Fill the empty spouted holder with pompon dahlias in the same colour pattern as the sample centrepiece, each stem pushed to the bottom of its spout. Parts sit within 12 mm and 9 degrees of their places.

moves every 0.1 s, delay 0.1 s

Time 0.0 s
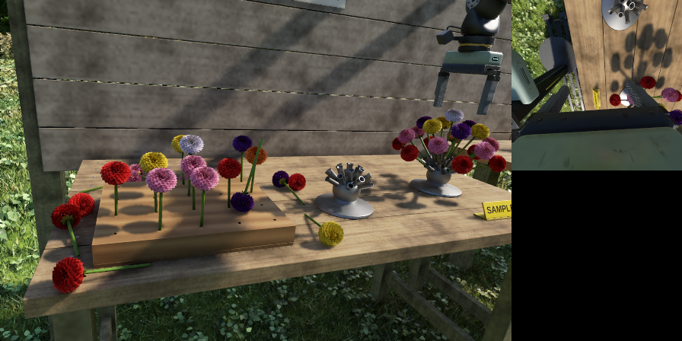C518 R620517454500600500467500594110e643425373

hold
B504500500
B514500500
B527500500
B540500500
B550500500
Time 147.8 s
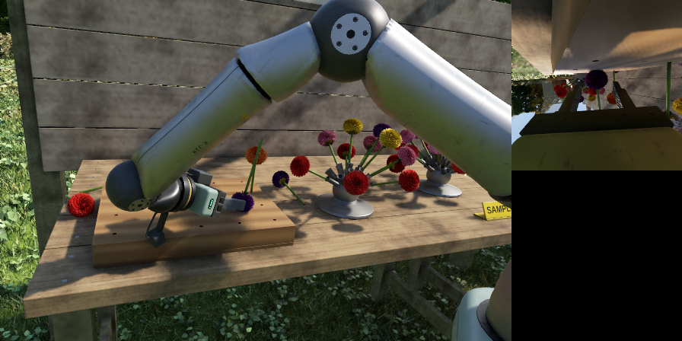C518 R491569416560536572423500564054e524491362

R515508517
R511507513
R508505510
R504503505
R501501501
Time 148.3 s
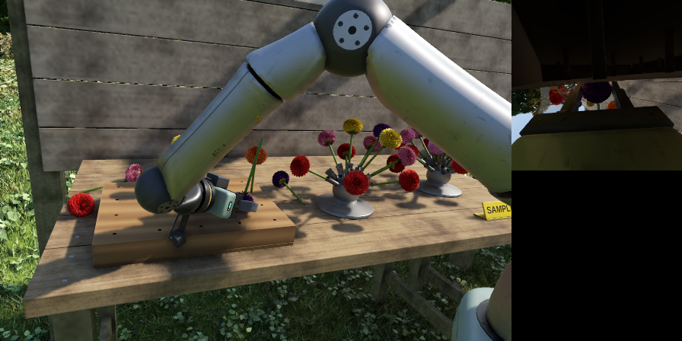C518 R497573423559536572422500563054e526489366

R500500500
R500500500500500500496
hold
R500500500
R500500500500500500496
hold
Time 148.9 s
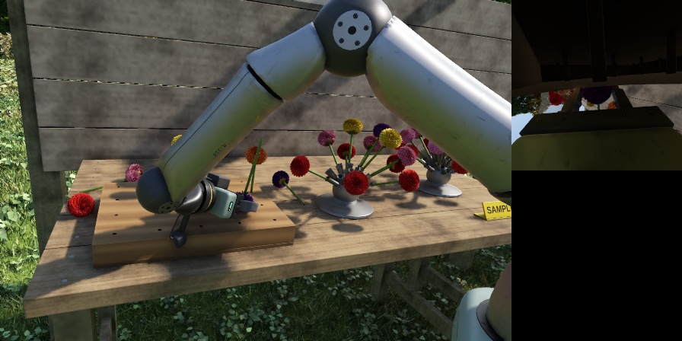C518 R497573423559536572422500563052e526489367

R500500500500500500496
hold
R500500500500500500496
hold
R500500500500500500496
hold
R500500500500500500496
hold
R500499500500500500496
R500496500
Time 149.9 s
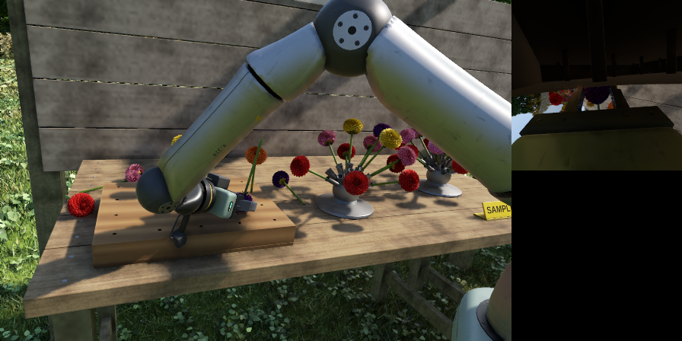C518 R497573423559536572422500563045e526489367

R500490500500500500506
R500484500
R500480500500500500506
R500479500
R500482500
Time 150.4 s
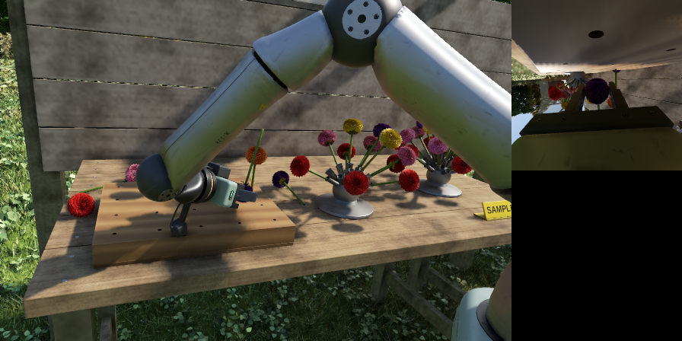C518 R497567424559536572422500563043e529486366

R501486500500500500506
R500493500
hold
hold
R500500500
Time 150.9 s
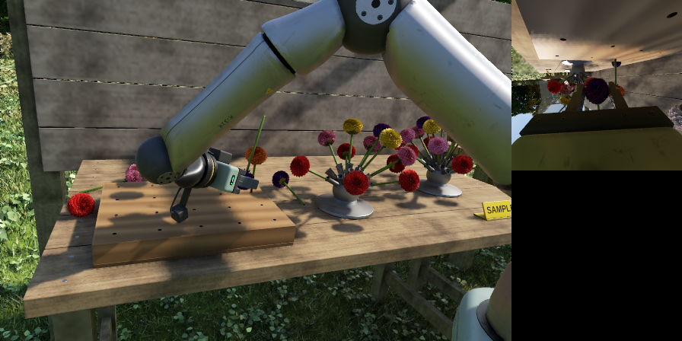C518 R497561423559536572422500563042e531482365

R501499501
R504495505500498499500
R509488511499496496500
R517479518497491492500
R525472523495487487500
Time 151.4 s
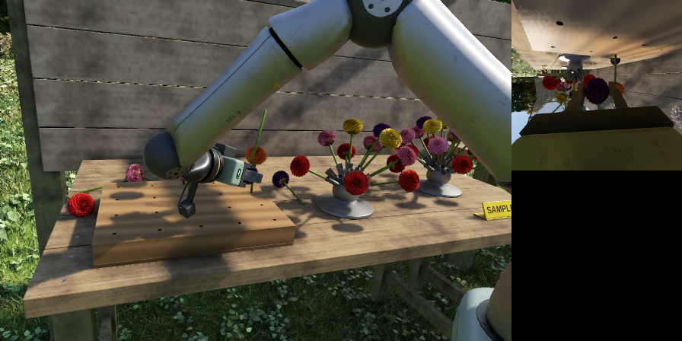C518 R500557427557534575419505559042e533480365

R528469523494484483500
R525471522494483480500
R522473520495483478500
R520476519495483477500
R517478517496484477500
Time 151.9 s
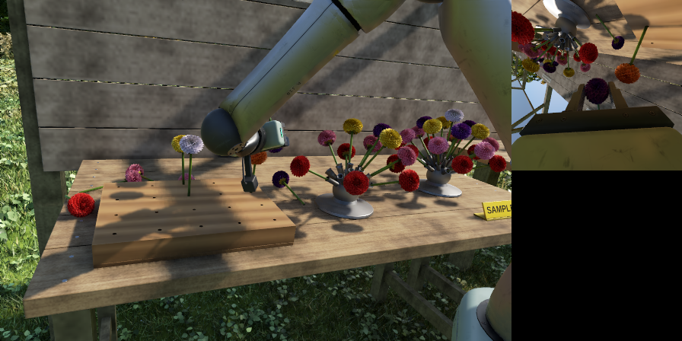C518 R513541440542524587414541530042e549466365

R514480516496485477500
R513482516496486475500
R512483516497487475500
R510484515497487475500
R510485515497487475500
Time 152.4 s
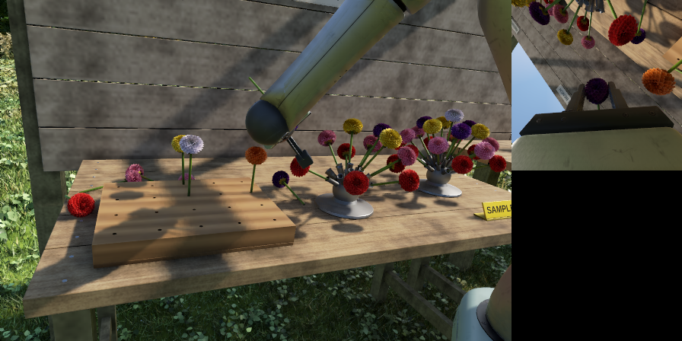C518 R521531449526514596438578505042e561458363

R509487515497488474500
R508488515497488474500
R508489515498488474500
R508490514498488474500
R507491514498488474500
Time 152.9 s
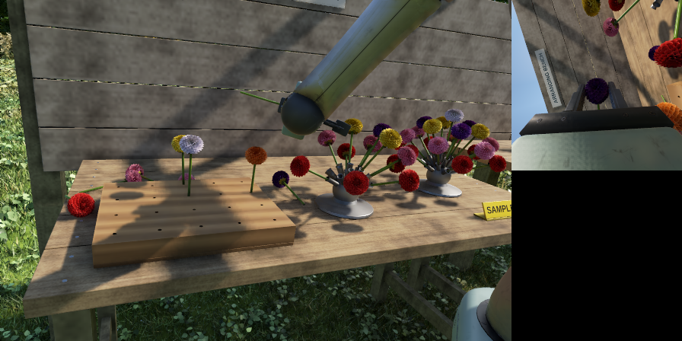C518 R526524457508510599484598492042e570453362

R507491514498489474500
R508492515499489474500
R507493514499489474500
R508494514499489473500
R507495514499489473500
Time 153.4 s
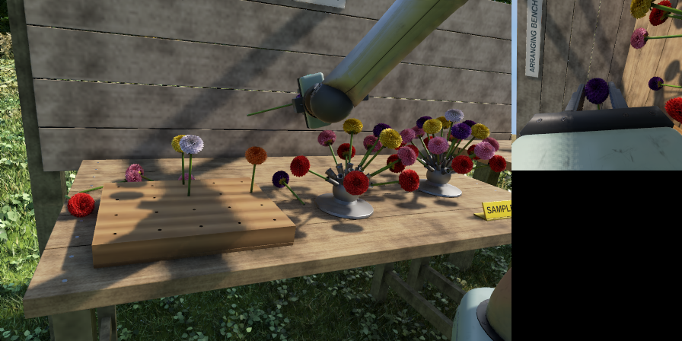C518 R529520465492511599536593492042e579450361

R508497515499489474500
R508497515500489474500
R509498514500489473500
R509499514500489474500
R509500514500488474500
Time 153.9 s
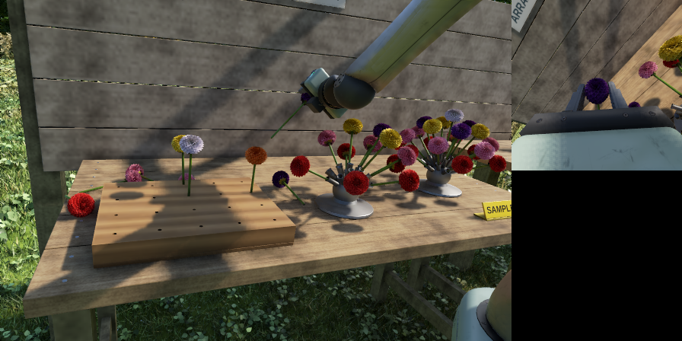C518 R534518473479519596578562505042e585449360

R510501514500488474500
R511502514501488474500
R511504514501488474500
R513506513501488474500
R513509511501488475500
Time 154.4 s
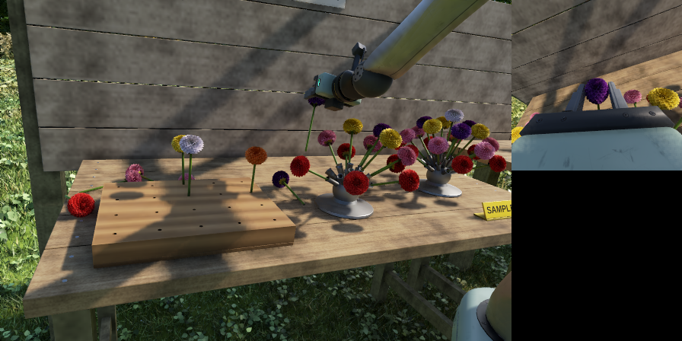C518 R539519481470528591595522524042e588449362

R512510508501489478500
R511511505500491482500
R508510502500493487500
R504508500501496492500
R501504499500498497500
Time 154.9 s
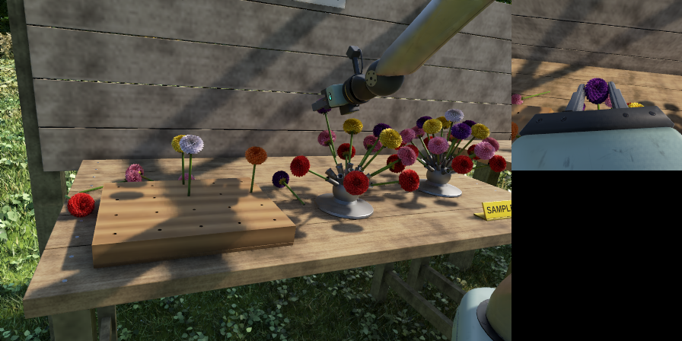C518 R545525485466539585589483543042e589449365

R500501499
R500500500500500500500
hold
R500500500
hold
R501503499
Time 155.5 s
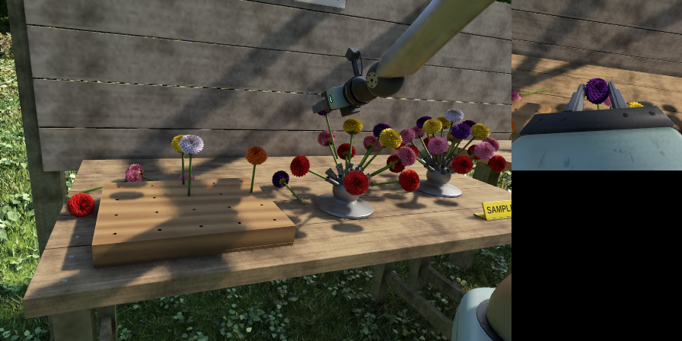C518 R545526485466540585588482544042e589449365

R502505498
R503507498
R503509497
R504511496
R505512496
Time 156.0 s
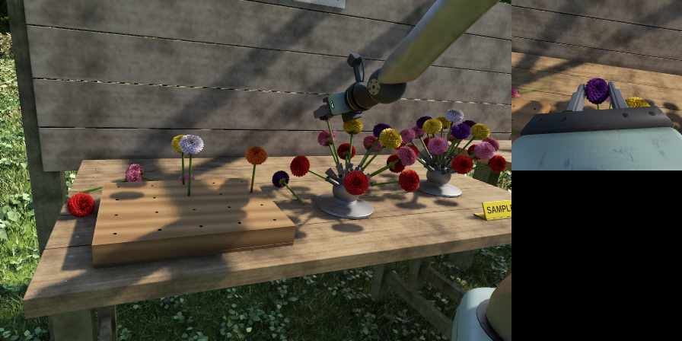C518 R546529483466540585588482544042e589450366

R505514496
R505515495
R504511496
R503506498
hold
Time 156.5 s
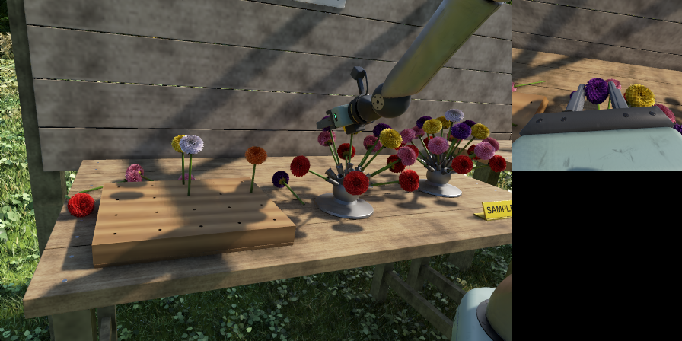C518 R549536481466540585588482544042e587450368

R500501500
hold
hold
R500499500500500500520
hold
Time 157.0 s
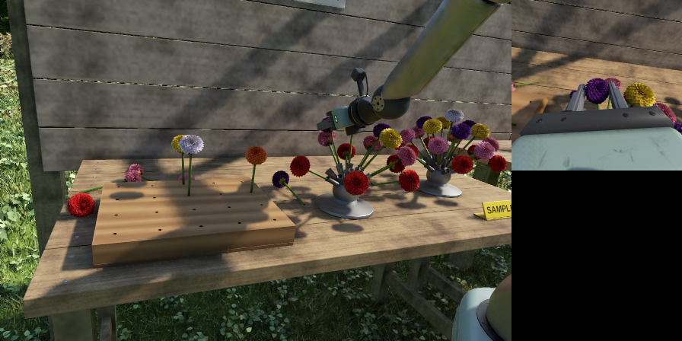C518 R549536481466540585588482544042e587450368

R500500500
hold
hold
hold
hold
R501499499
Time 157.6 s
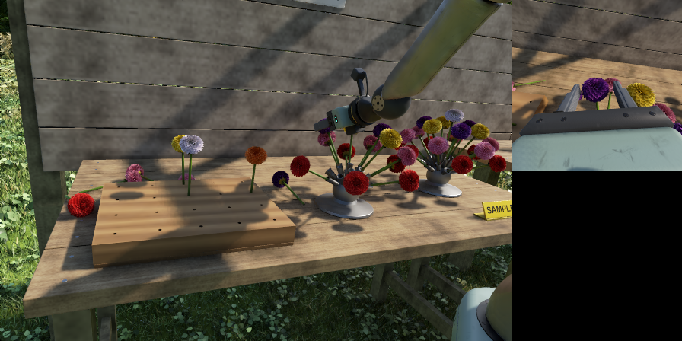C518 R549536481466540585588482544062e587450368

R502498496
R504496490
R505493484
R506490479499499499500
R502489476497498499500
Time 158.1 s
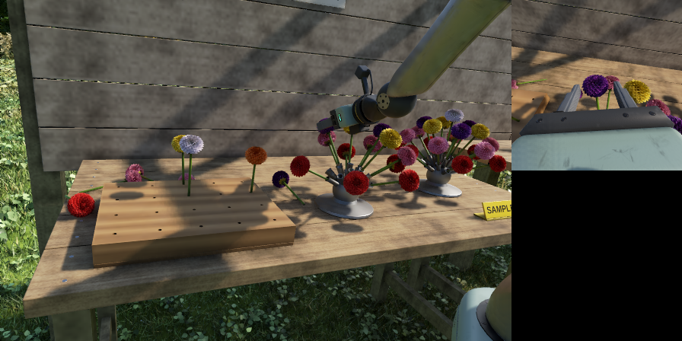C518 R551535477466540585588482544062e590449364

R487489474492496498500
R471489474488494496500
R464490477487493496500
R464491480488494497500
R472494486491495497500
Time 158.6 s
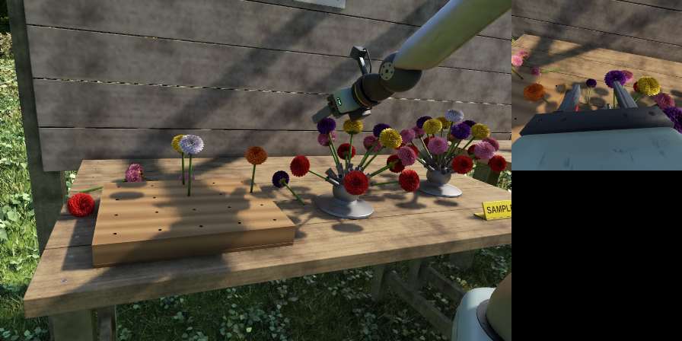C518 R542529463461554574583485554062e599446352

R478495489493497498500
R469495487491496497500
R456493483488494495500
R447493483485493494500
R443494483484492494500e476505522
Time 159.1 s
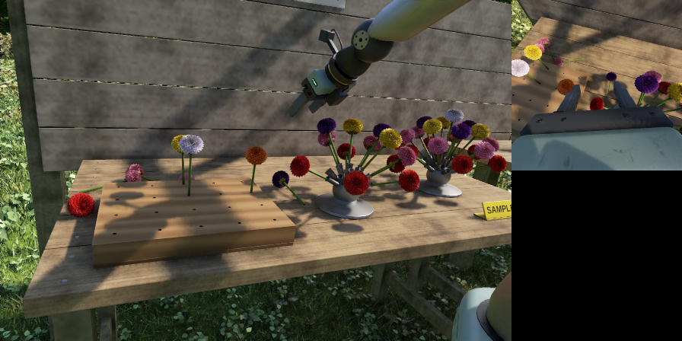C518 R524525455460570559577491564062e596447353

R441497486485492493500
R443499491487494492500
R440503494488495492500
R441506499490496492500
R443510505492498492500
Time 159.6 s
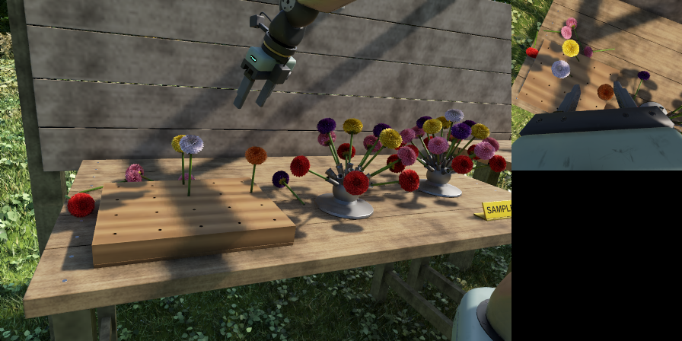C518 R492524447466588533567498574062e577453368

R445514509494499493500
R452518512497499496500
R460520512499500499500
R474517509
R487513506
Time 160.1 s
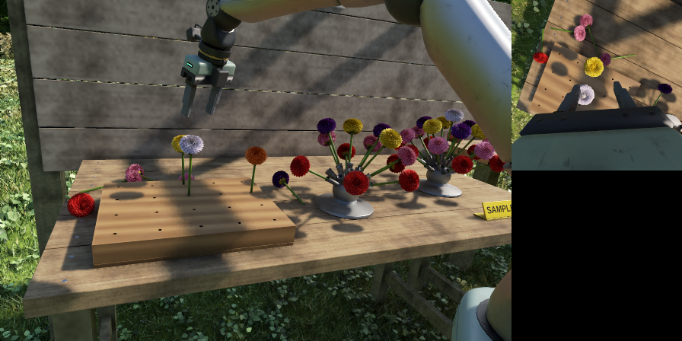C518 R464532451475594523565499576062e551472383

R496505503
R499501501
R500500500
hold
R500501500
R498506502
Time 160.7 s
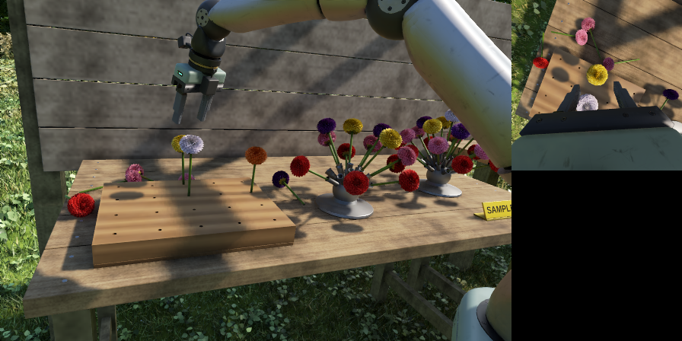C518 R460536453475594523566499576062e548475385

R497514504500500500496
R495522507500500501500
R494525508500500501496
R493526507499500501500
R494523506
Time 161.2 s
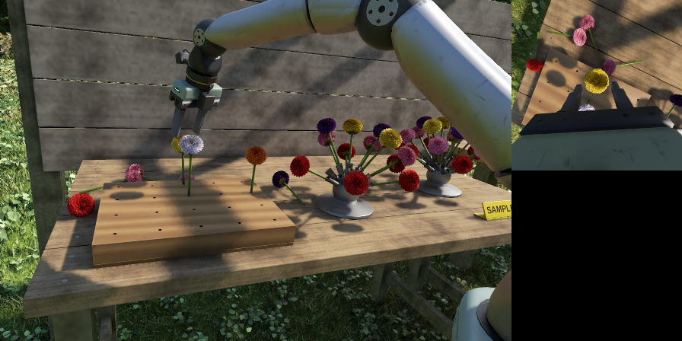C518 R458546456474594523566499576054e545479388

R496518505
R496512503
R498506501
hold
R500500500
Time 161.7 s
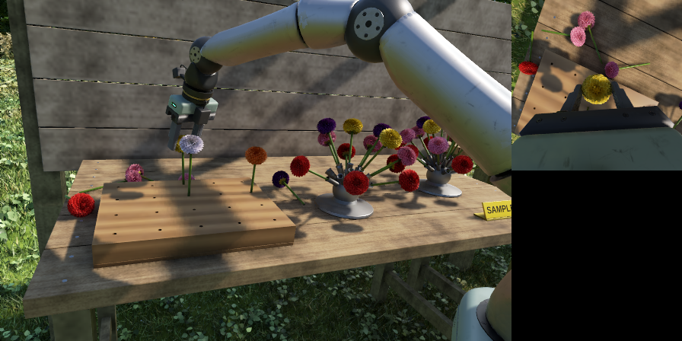C518 R456553457474594523566500576054e543484390

R500500500500500500496
hold
R500500500
R500501500500500500496
R500500500
R500500500500500500496
hold
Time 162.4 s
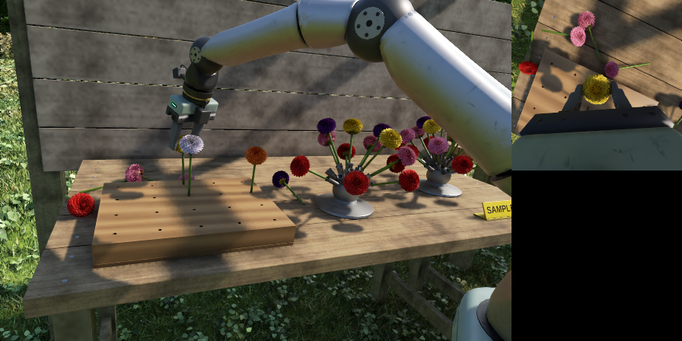C518 R456553457474594523566500576050e543484390

R500500500500500500496
hold
R500500500500500500496
hold
R500499500500500500496
R500496500
R500490500500500500496
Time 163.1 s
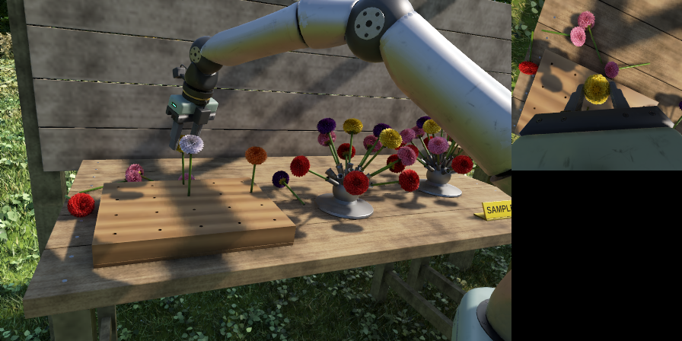C518 R456553457474594523566500576046e543484390

R500484501
R499478501500500500506
R499475500
R500478500500500500506
R500485500
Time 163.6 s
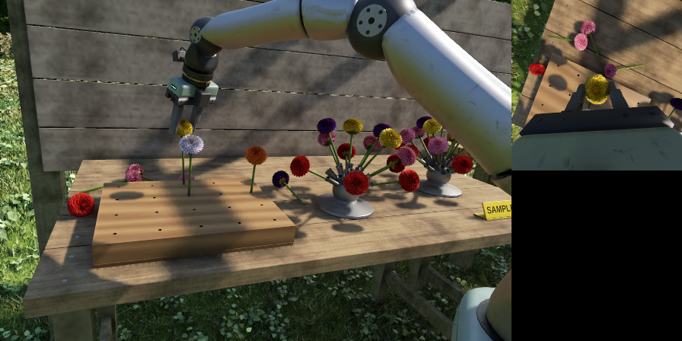C518 R456542457474594523566500576044e543483390

R500494500
R499498500500500500506
hold
hold
R507498500
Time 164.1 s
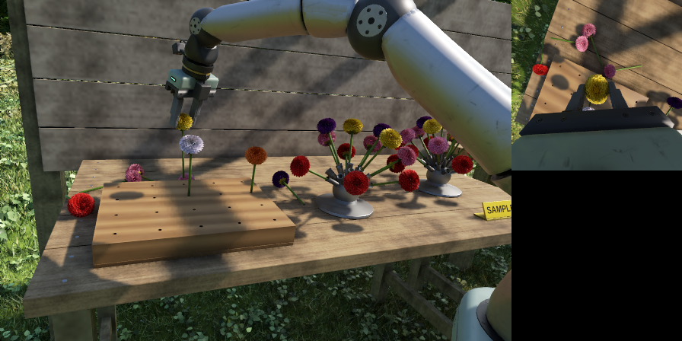C518 R455539458474594523566500576043e543483390

R516494501501500499500
R530487502502499498506
R541483502504499496500
R550480503506499492500
R553479504508499488500
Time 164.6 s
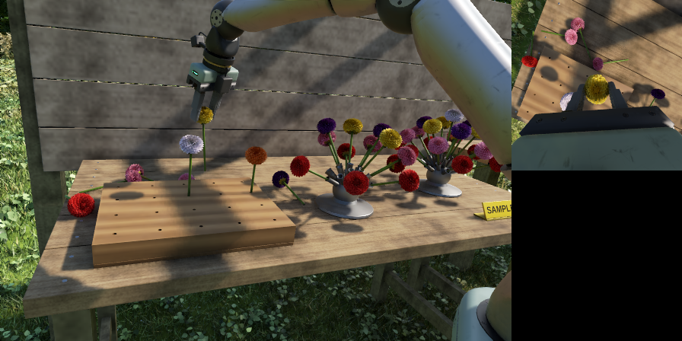C518 R471533459477594527565494576042e551473386

R554480503509500486500
R556481502509501484500
R556484500506502485500
R557487499503503488500
R558491497501502491500
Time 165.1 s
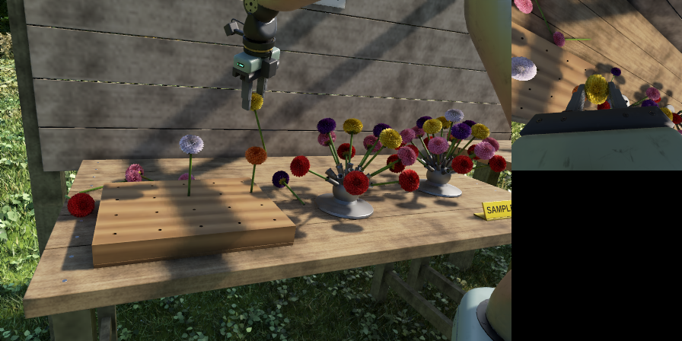C518 R501524460501591540560467573042e564460375

R557496495499501494500
R556500495497500496500
R554504495497500497500
R547508496
R538509497499500500500
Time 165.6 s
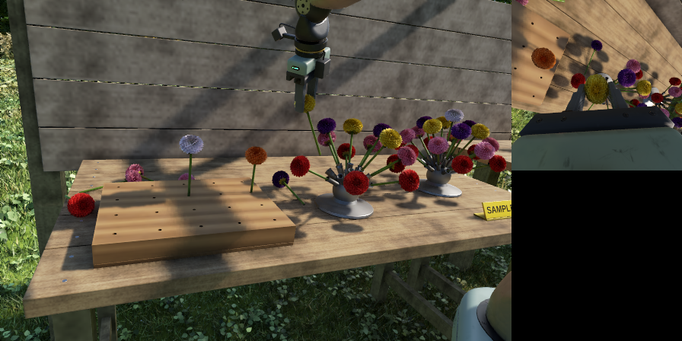C518 R532523459510592538558463573042e579452367

R525509499
R513508500
R505505500
hold
hold
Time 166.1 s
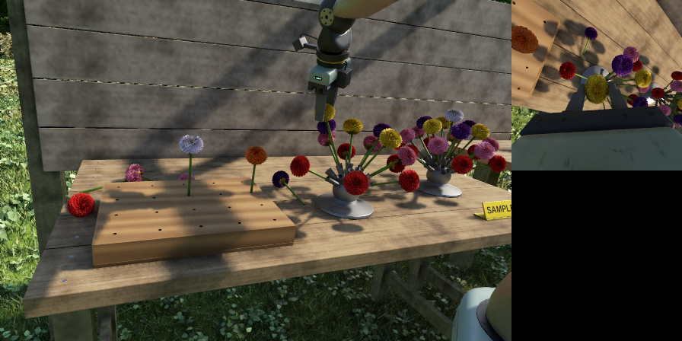C518 R542527458510592538558464573042e585450364

hold
R501502500
R502505501
R504508501
R504509501
R505510502
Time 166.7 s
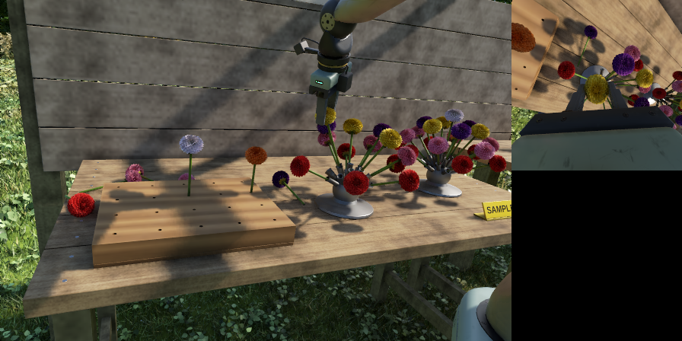C518 R543530459510592538558464573042e585450364

R506512502
R507515502
R507515502
R505511502
R503506501
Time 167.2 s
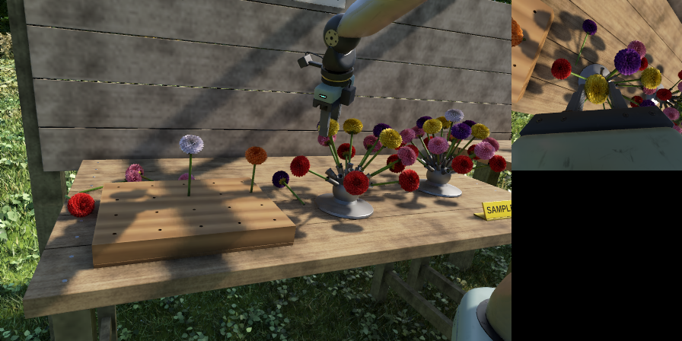C518 R546537460510592538558464573042e585450365

hold
hold
R500500500
hold
R500500500500500500521
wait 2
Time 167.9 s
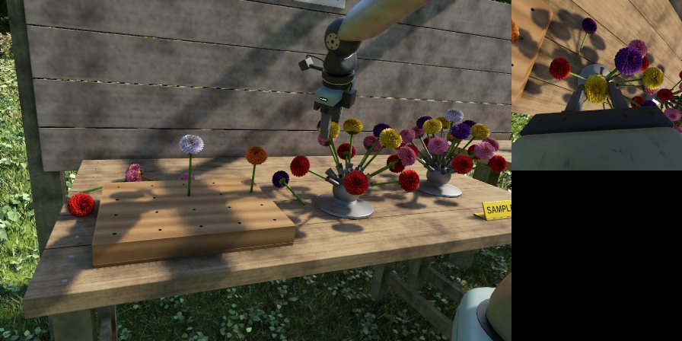C518 R547538460510592538558464573044e584450366

hold
hold
hold
hold
R500499500
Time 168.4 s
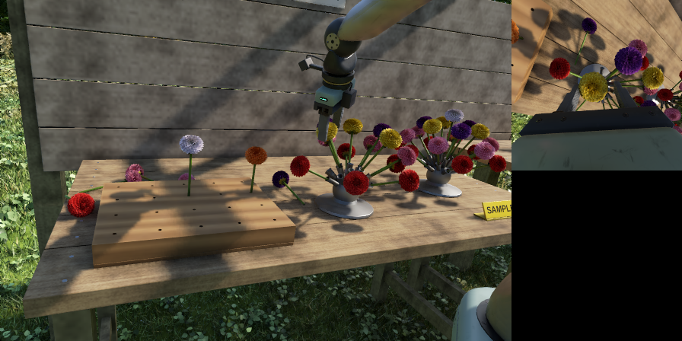C518 R547538460510592538558464573063e584450366

R500496499
R499489496
R497483492
R495479491
R490479493
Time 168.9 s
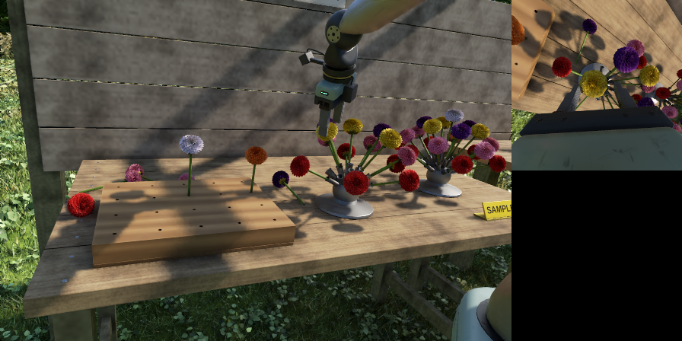C518 R546533458509592538558464573063e586449364

R475487499500499500500
R458496505499498500496
R447505510498497500500
R443509512497497500496
R442514513496497502500
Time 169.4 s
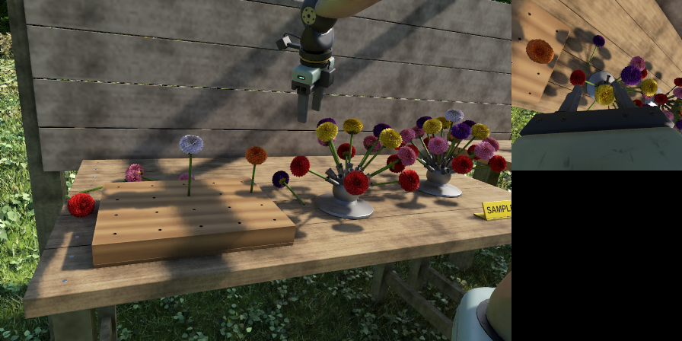C518 R529528458509593537556465575059e579452368

R442518514495497504496
R444523514493498506500
R445527515491499509496
R448530515490500512500
R449532514490501514500
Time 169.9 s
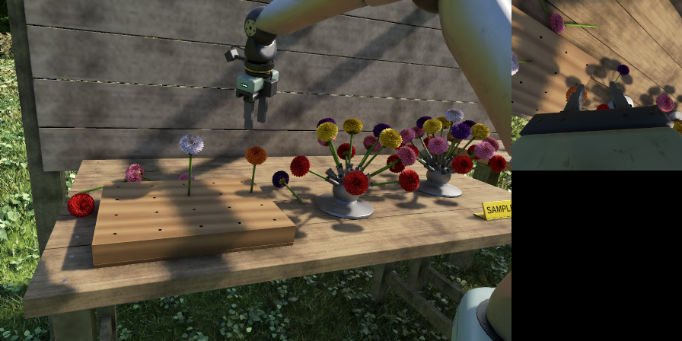C518 R497539465499597525555480581047e559468385

R449534513489503515500
R450535512489504516500
R455532510491503514500
R462527508494502511500
R474520505497502506500
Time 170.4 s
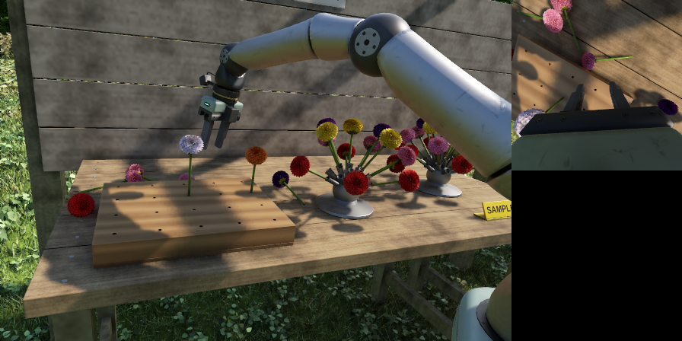C518 R472556471477597507560508580047e547491403

R486514503
R494506501
hold
hold
hold
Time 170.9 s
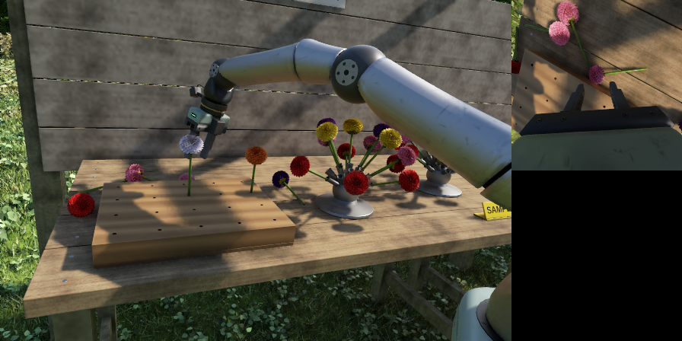C518 R462564472471596503561516578047e543501407

R498507500500499501500
R495514501500498501496
R493522502500497500500
R491526501500497500500
R491526501
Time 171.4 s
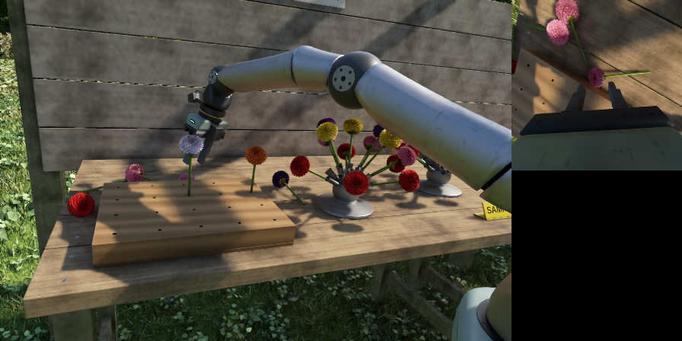C518 R461568473470595503559517579043e542505408

R493523501
R495518500
R496513500
R498506501
hold
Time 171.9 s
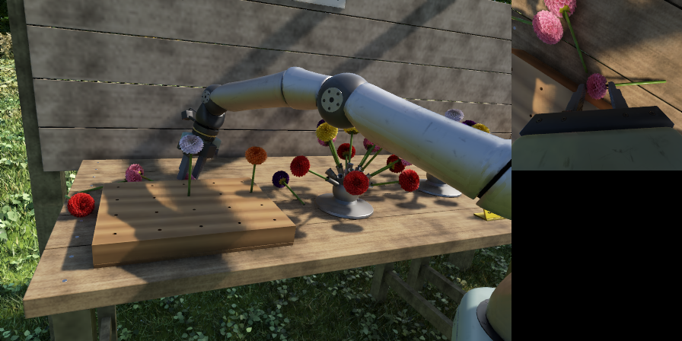C518 R456581473470595502557517580043e539514409

R500500500
R500500500500500500496
hold
R500500500
R499500500500500500496
